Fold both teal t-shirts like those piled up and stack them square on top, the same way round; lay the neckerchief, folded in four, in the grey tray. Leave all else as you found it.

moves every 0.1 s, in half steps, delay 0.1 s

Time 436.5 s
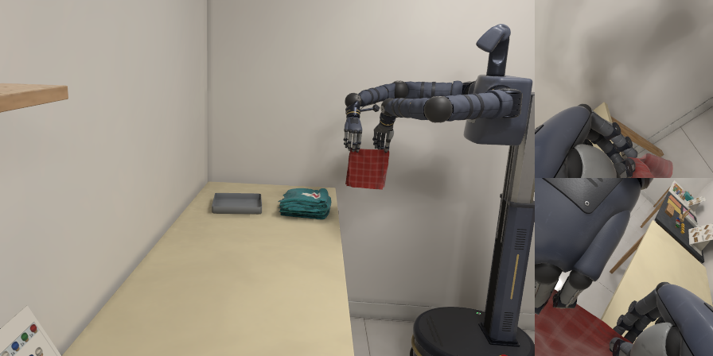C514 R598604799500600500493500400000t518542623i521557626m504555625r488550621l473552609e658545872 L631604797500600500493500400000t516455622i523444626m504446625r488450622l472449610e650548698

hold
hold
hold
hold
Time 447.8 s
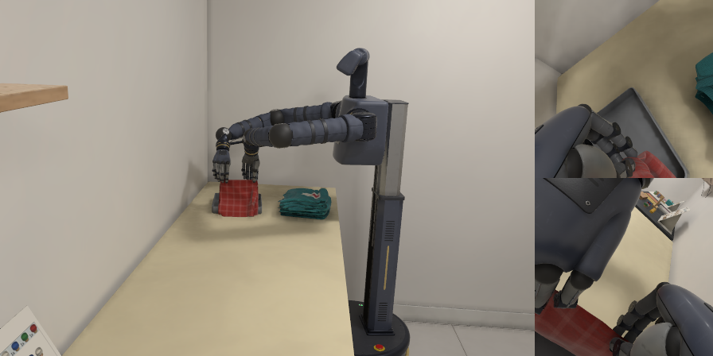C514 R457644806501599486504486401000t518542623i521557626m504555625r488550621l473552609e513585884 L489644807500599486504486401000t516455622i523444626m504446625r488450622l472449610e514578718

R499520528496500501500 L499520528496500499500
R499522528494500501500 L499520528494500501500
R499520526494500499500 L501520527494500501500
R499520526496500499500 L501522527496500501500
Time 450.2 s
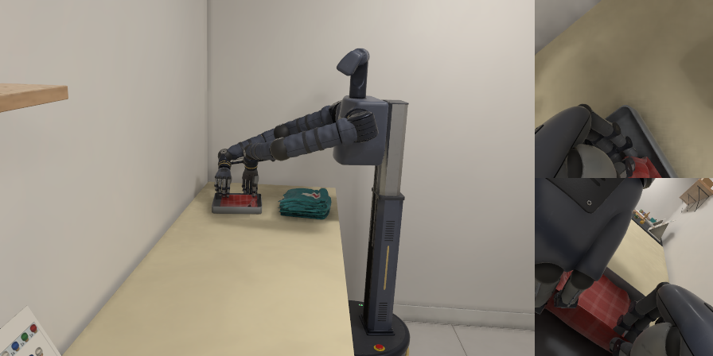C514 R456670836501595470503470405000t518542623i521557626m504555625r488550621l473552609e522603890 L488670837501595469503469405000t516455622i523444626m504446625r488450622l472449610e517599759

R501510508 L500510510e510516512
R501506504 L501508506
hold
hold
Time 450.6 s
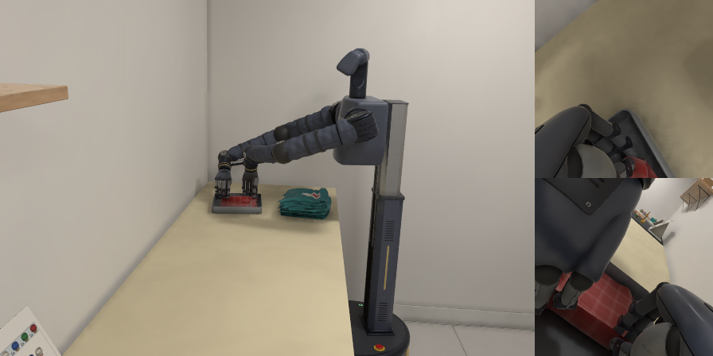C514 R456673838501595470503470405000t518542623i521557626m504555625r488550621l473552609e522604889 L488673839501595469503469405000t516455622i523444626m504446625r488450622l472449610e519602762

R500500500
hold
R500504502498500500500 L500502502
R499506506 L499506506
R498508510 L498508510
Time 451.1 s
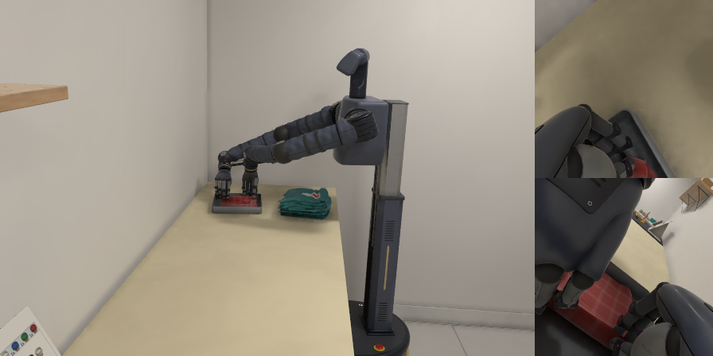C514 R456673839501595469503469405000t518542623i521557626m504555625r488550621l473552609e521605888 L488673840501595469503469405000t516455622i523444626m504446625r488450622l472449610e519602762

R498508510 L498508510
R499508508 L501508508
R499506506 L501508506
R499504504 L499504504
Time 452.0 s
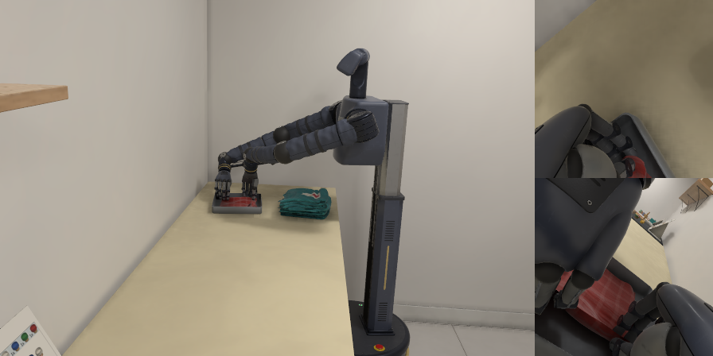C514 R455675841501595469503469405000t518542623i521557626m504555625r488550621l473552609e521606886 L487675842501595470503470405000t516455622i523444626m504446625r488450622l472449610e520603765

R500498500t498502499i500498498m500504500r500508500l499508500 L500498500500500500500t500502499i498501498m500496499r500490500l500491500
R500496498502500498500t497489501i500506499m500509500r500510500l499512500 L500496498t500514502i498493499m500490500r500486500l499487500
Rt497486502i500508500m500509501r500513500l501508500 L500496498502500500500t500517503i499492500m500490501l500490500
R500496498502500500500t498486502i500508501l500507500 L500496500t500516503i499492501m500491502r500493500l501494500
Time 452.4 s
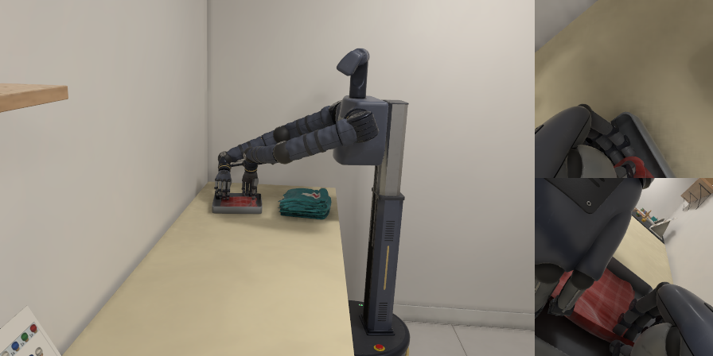C514 R455674841502596470503470405008t516537623i521560625m504561625r487558621l472562609e521605887 L487674842501595470503470405006t515462623i521440625m504440624r488439622l472438610e520603765

R500494500t499494501i500503501l500504500 L500494502502500498500t500507501m500494501l501496500
R500490502504500501500t500499500 L500490502504500499500t500501500i500499500m500496500
R499486504 L500486502504500501500m500497500
R500482502504500501500 L500484502504500501500m500501500
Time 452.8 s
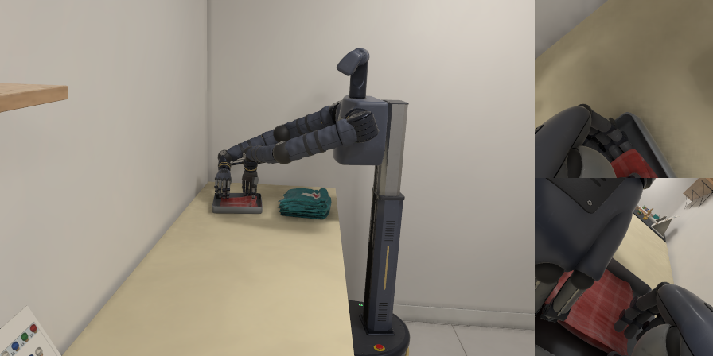C514 R455673841501596472503472404022t515528624i521565626m504565626r487566621l472567609e521604889 L487673842501596472503472404023t515472624i521435625m504433625r488435622l473433610e520603763

R500480502506500501500t500501500 L500480502504500501500m500502500
R502478500506500499500 L500478500506500501500m500503500
R502474500504500499500 L500474500506500499500
R500470498506500501500 L500472498506500499500
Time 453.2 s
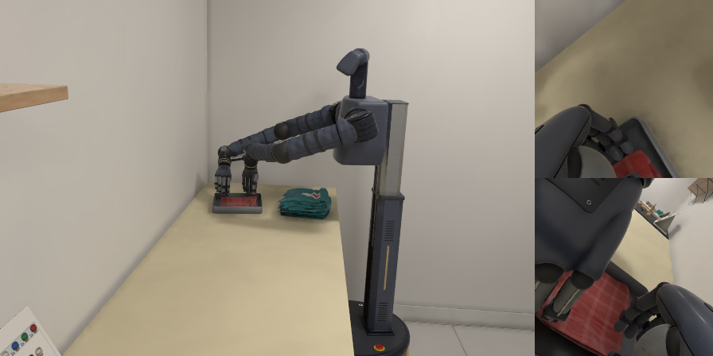C514 R456668842501597476503476403021t515529624i521565626m504565626r487566621l472567609e522601892 L487668843501597476503476403021t515471624i521435625m504435626r488435622l473433610e519602761

R500466498506500501500 L502466498506500501500
R502462500506500501500 L502462498506500501500
R502456498506500499500 L502458498506500499500e489480480
R502452498508500499500 L502454498506500499500
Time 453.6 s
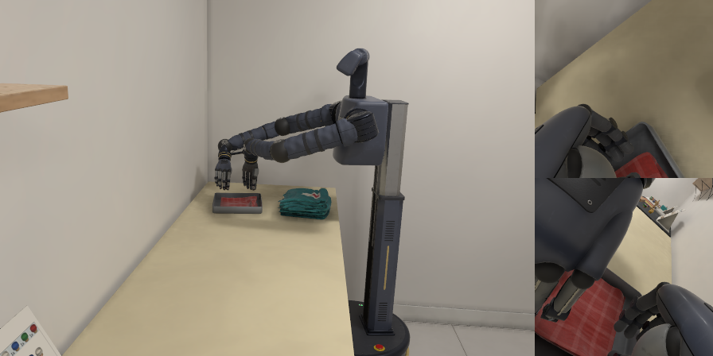C514 R456661842501598481504481402021t515529624i521565626m504565626r487566621l472567609e522596896 L488661843500598481503481402021t515471624i521435625m504435626r488435622l473433610e517600757

R502448498508500499500 L502448498508500499500
R502450498506500501500 L504450499508500499500
R502468498504500501500 L502468498
L500488500
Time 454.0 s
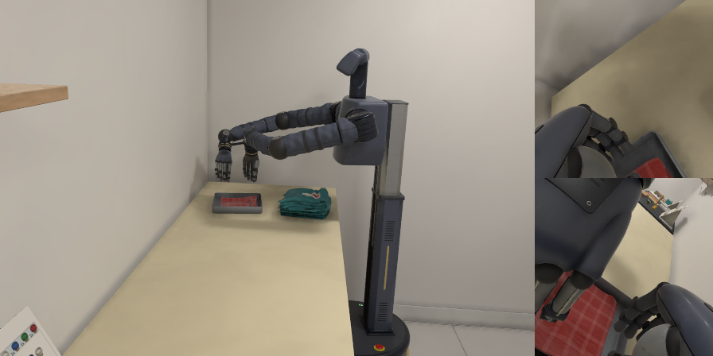C514 R456650841500599486504486401021t515529624i521565626m504565626r487566621l472567609e522589900 L488650843501599486503486401021t515471624i521435625m504435626r488435622l473433610e515596752

L500498502500500500500
hold
R502498500t500496500i500503500m500503500r500503500l500504500 L500500498t500504500i500496500m500496500r500496500l500495500
R507490505500504500500t500488500i500512500m500511500r500511500l501512500 L502494486502496500500t500512500i500488500m500487500r500488500l500489500
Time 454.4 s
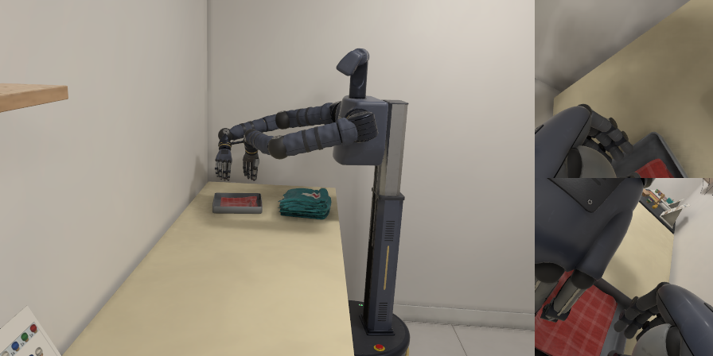C514 R456650842501599486503486401021t515529624i521565626m504565626r487566621l472567609e522588900 L488650843501599486503486401021t515471624i521435625m504435626r488434622l473433610e515595752

R510482514498510500500t500480500i500519500m500519500r500514501l499520500 L504486476506492501500t500520500i500480500m500484500r500480500l499480500
R513478519498512500500i500517500m500516500r500512501l501514500 L504480468506490501500m500486500l500484499
R515476521498512500500i500510499r500511500 L502478464506490501500m500490500
R516474523498514502500i500503499l501503499 L503478460508490501500i500498500
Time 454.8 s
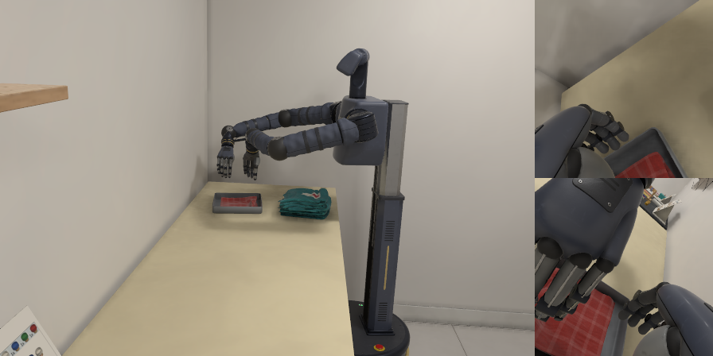C514 R458646845500599485497485401058t515510625i521584626m504584626r487580622l472586610e526586905 L489646838501599490509490401058t515490625i521415625m504418626r488415622l472413610e514595745

R518472525498516502500 L504476456508488501500l500499500
R522470526498518500500 L506474452510486502500e506494432
R522470526498518500500 L507474450510486502500e508492430
R522472526498518500500 L507476446510486502500
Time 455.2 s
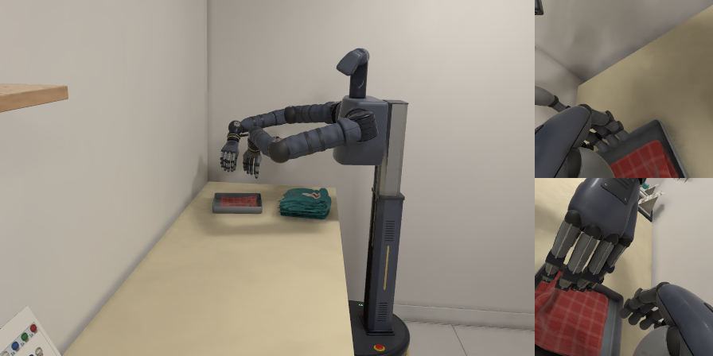C514 R462640850497599484484484403062t515508624i521585625m504585626r487586622l473588609e533583914 L489641828500600497519497402063t515492624i521415626m504414626r488414622l472412609e515595731

R524474527498518500500 L506474444510484502500
R524476527498520500500 L506476442510484502500
R526478525496520501500 L506478440510484502500
R528480525495520503500 L508478441510484502500
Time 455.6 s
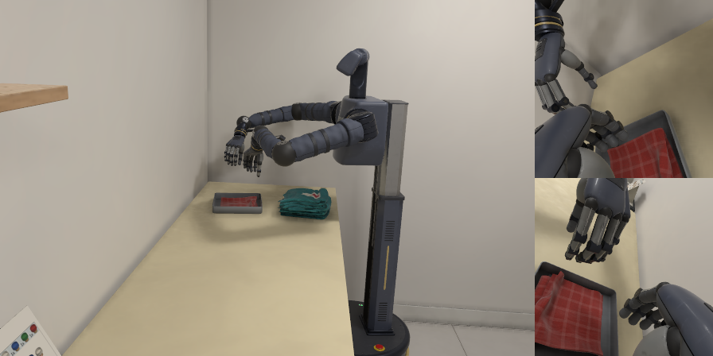C514 R467635856495598483470482406062t515508624i521585625m504585626r487586622l473588609e542579922 L491636816498600504530505405063t515492624i521415626m504414626r488414622l472412609e518594716

R528480525495520503500 L511480439510484504500
R526480523495520503500 L509480439509482506500
R526480523493520503500 L509482439509482506500
R528482523493520503500 L509482439509482506500
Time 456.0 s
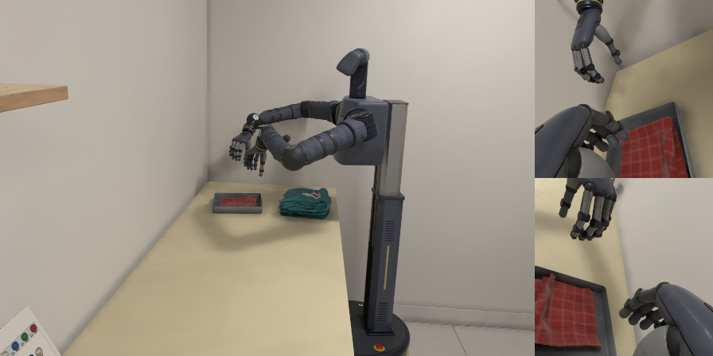C514 R473630861489597481457478413062t515508624i521585625m504585626r487586622l473588609e553577929 L492631803493599511542513410063t515492624i521415626m504414626r488414622l472412609e526595701

R529484521495520503500 L511484439509482506500e548494437
R527486519495520503500 L510484441509482506500
R527486519493518503500 L510486441509482506500
R500500500500500500500 L499504518498506500500
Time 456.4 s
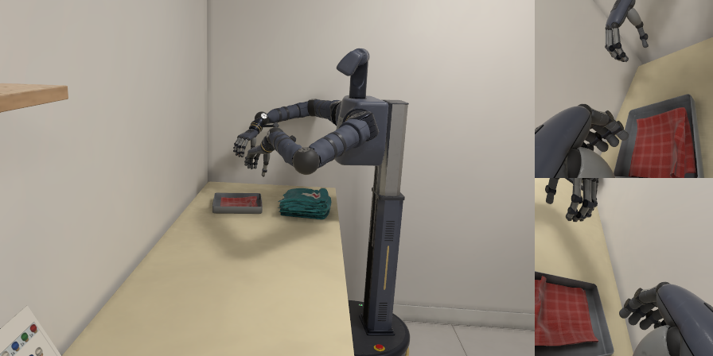C514 R477627864485597479448474418062t515508624i521585625m504585626r487586622l473588609e563575933 L494627789487598517553522418063t515492624i521415626m504414626r488414622l472412609e536594687

hold
L494504525496506497500
hold
hold
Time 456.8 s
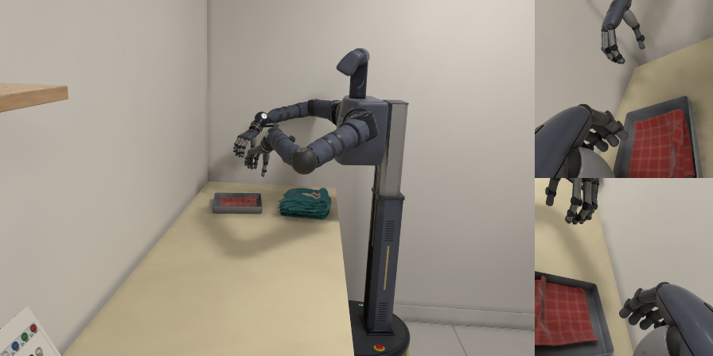C514 R477627864485597479448474419062t515508624i521585625m504585626r487586622l473588609e563575933 L493628793488598516550520416063t515492624i521415626m504414626r488414622l472412609e534595689

R497498493500498500500 L503498496500498500500
R492498486 L504496490502496500500
R487496481500498500500 L505496485502494502500
R484496477500496500500 L506496479502494502500
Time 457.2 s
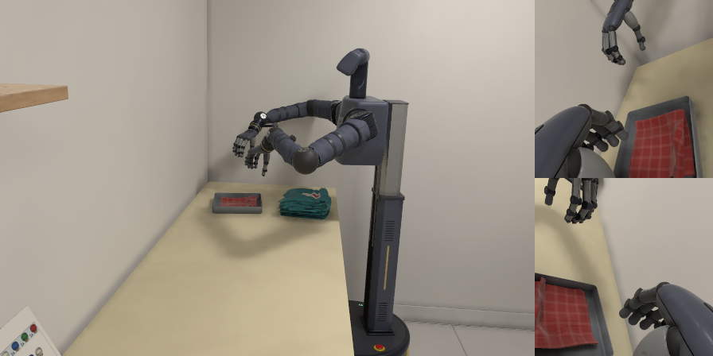C514 R476627862485597479449474418062t515508624i521585625m504585626r487586622l473588609e561575932 L494628792488598517552521417063t515492624i521415626m504414626r488414622l472412609e535595688

R482496475500496500500 L506494479504494503500
R482496475500496500500 L506494477504492501500
R482496473500496498500 L508492477504492501500
R481494470 L506492477504492503500
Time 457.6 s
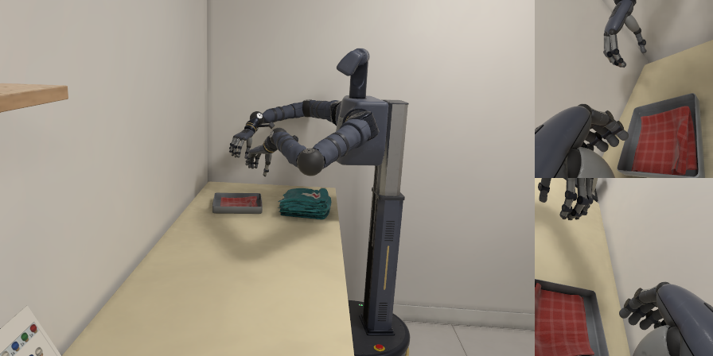C514 R472626857486597479451475416062t515508624i521585625m504585626r487586622l473588609e556576930 L495627787486597518556523421063t515492624i521415626m504414626r488414622l472412609e540595683

R479494470500496500500 L506494475504492503500
R481496472500496500500 L506494475504492503500
R482498473500496500500 L506492477504492503500
R482496473500496500500 L506494477504492503500
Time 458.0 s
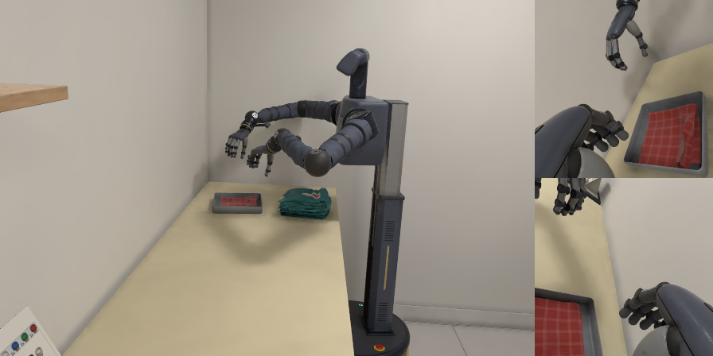C514 R468625851488597478453475415062t515508624i521585625m504585626r487586622l473588609e549576926 L496625782482596520560527425063t515492624i521415626m504414626r488414622l472412609e545594679

R482496477500496500500 L508494479504492501500
R483496479 L505494481504494501500
R487496480500498500500 L505494485502494502500
R491498484 L502496486502496502500
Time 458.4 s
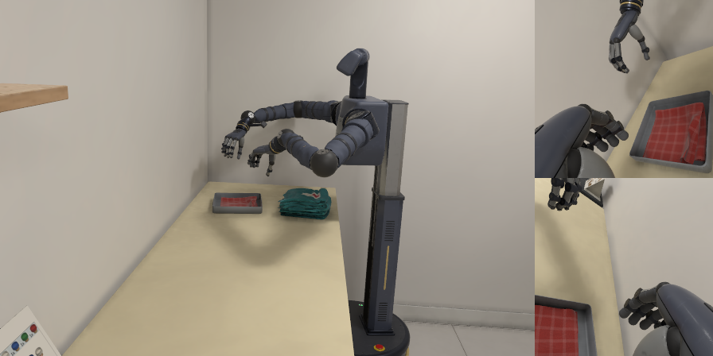C514 R464625845489597478455475414062t515508624i521585625m504585626r487586622l473588609e543576923 L497624777480595522564530429063t515492624i521415626m504414626r488414622l472412609e550594675

R494498491500498500500 L501498492502498500500
hold
R500500500
hold
hold
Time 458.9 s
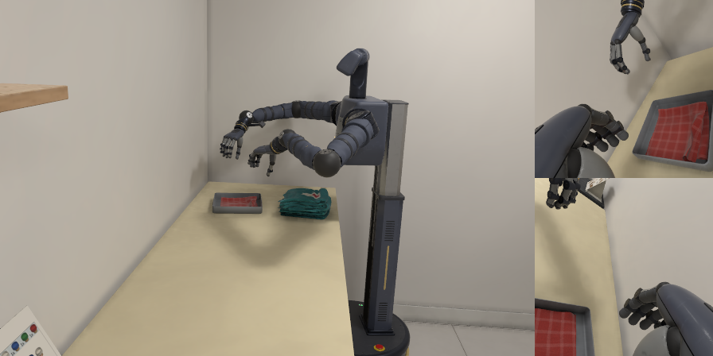C514 R463625844489597478456475413062t515508624i521585625m504585626r487586622l473588609e541577921 L498623776479595522565531430063t515492624i521415626m504414626r488414622l472412609e552593673

Re502514500
Re502532498
Re503542496
Re503544494
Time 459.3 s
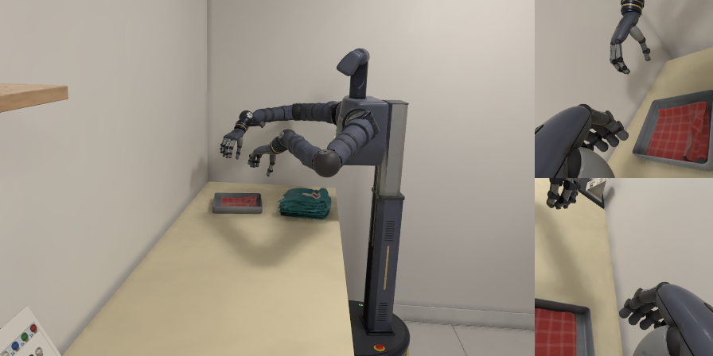C514 R463624844489597478457475413062t515508624i521585625m504585626r487586622l473588609e541580921 L498623776479595522565531430063t515492624i521415626m504414626r488414622l472412609e552593673

Re503548492
Re505546493
Re502546488
Re499548484
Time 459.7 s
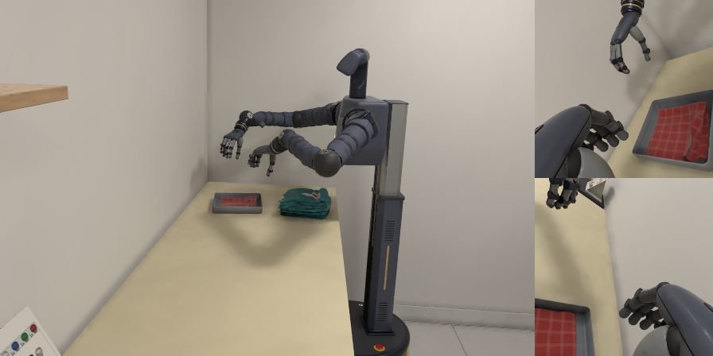C514 R463625844489597478456475413062t515508624i521585625m504585626r487586622l473588609e542590920 L498623776479595522565531430063t515492624i521415626m504414626r488414622l472412609e552593673

Re501550482
Re500552478
Re499552473
Re499554469
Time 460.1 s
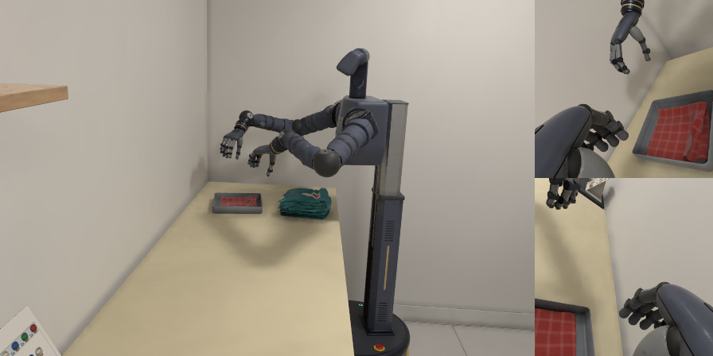C514 R463624844489597478456475413062t515508624i521585625m504585626r487586622l473588609e542601916 L498623776479595522565531430063t515492624i521415626m504414626r488414622l472412609e552593673

Re498554465
Re497554461
Re496554455
Re493552448
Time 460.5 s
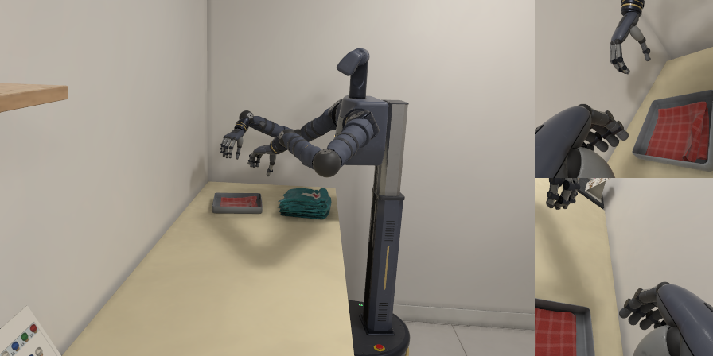C514 R463624844489597478456475414062t515508624i521585625m504585626r487586622l473588609e542613909 L498623776479595522565531430063t515492624i521415626m504414626r488414622l472412609e552593673

Re492548444
Re493534456
hold
hold
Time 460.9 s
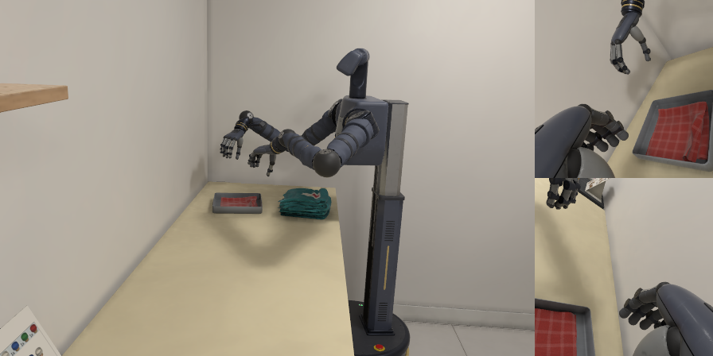C514 R463624844489597478456475414062t515508624i521585625m504585626r487586622l473588609e541623898 L498623776479595522565531430063t515492624i521415626m504414626r488414622l472412609e552593673

L502500500
hold
hold
B497500500
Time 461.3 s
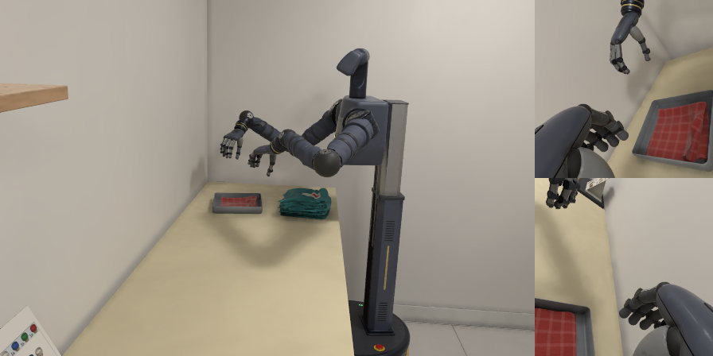C514 R463624844489597478456475413062t515508624i521585625m504585626r487586622l473588609e541623898 L498623776479595522565531430063t515492624i521415626m504414626r488414622l472412609e552593673

B489500500
B480500500
B471500500
B463500500
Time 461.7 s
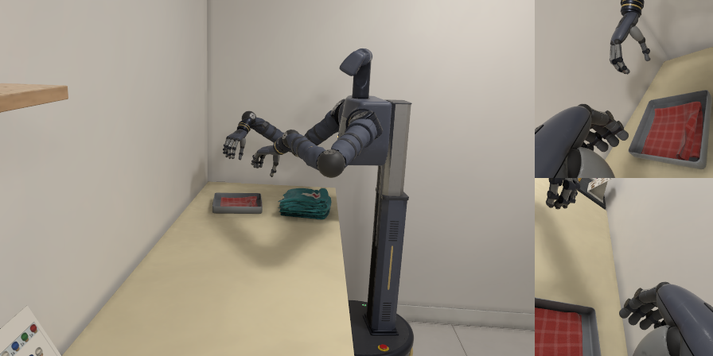C514 R468625844489597478457475413062t515508624i521585625m504585626r487586622l473588609e545623898 L503624776479595522565530430063t515492624i521415626m504414626r488414622l472412609e557593673

B456500499
B449500499
B443500499
B439500500
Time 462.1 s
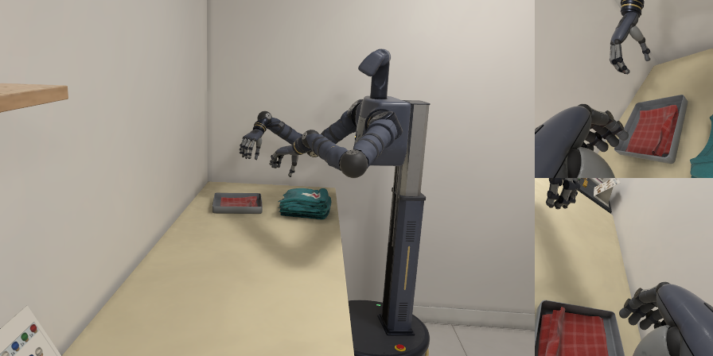C514 R488625844489597478457475413062t515508624i521585625m504585626r487586622l473588609e564623898 L524623777479595522565530430063t515492624i521415626m504414626r488414622l472412609e576593674

B435500500
B432500500
B430500500
B430500500
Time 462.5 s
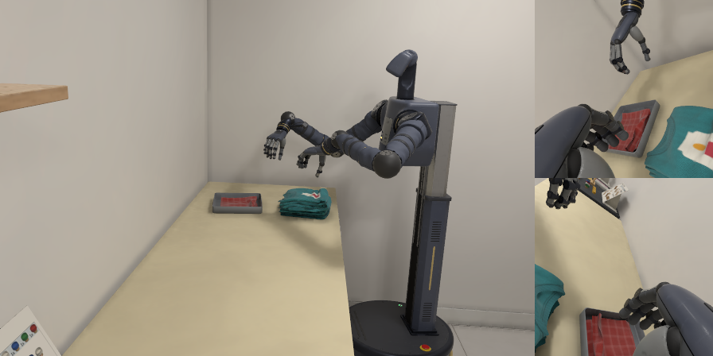C514 R518625846489597478457475413062t515508624i521585625m504585626r487586622l473588609e592623899 L553623778479595522565531430063t515492624i521415626m504414626r488414622l472412609e604593675

B431500500
B434500500
B437500500
B441500501
